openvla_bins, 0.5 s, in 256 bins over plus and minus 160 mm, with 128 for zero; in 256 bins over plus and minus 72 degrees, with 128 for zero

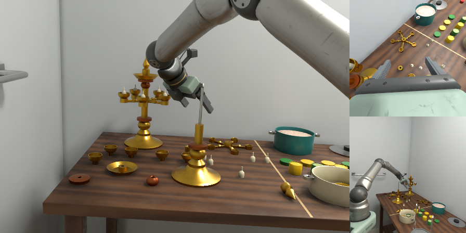R 69 -34 1029, 49 60 63, 68 20 -71, 96. Base. Camera 376, 5 -97 -23

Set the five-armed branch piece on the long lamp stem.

182 143 206 124 123 131 255 128 128 128
